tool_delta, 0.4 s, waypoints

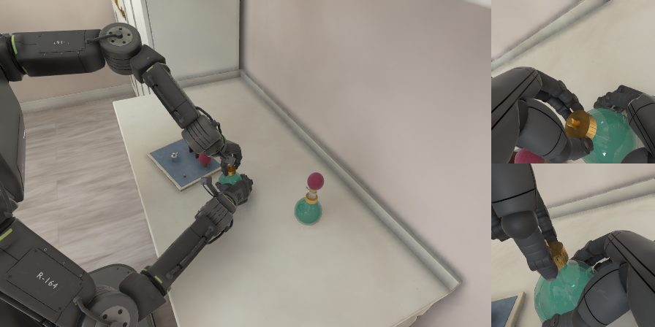R -28 643 637, -32 47 82, 93 -2 37, 64, tips 14 1 105, 18 77 106, 4 80 106, -10 77 103, -23 77 91. L -29 597 641, -1 100 0, -54 0 -84, 24, tips 12 -20 105, 20 -58 105, 5 -57 105, -8 -35 48, -18 -34 43. Base. Camera 1446, 2 67 74, 100 -2 0

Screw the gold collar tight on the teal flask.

R499500501500500500485t500544490i499474498m501487499r502492500l500500500 L500499500500500610485t500485496i499507498m500507497r499500500l500500500 B500500500
